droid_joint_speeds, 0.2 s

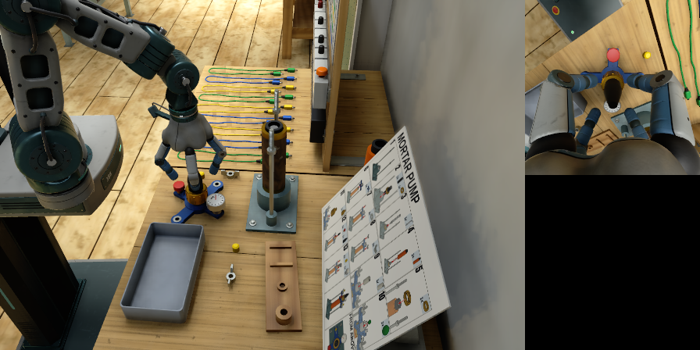R joints 61 -89 3 135 0 42 18, 378 -17 114, 0 0 -100, 98 18 0, 72, tips 0 -46 157, 46 0 158, 0 45 157, -45 0 157. Torso joints 573. Base. Camera 542 -793 794, 0 74 -67, 100 -1 -1

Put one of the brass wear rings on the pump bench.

[-0.13, 0.27, -0.31, -0.56, 0.00, 0.83, -0.61, 0.55, 0.000, 0.000, 0.000, 0.000, 0.000, 0.000, 0.000, 0.000, 0.000, 0.000, 0.000, 0.000, 0.000, 0.000, 0.000, 0.00]
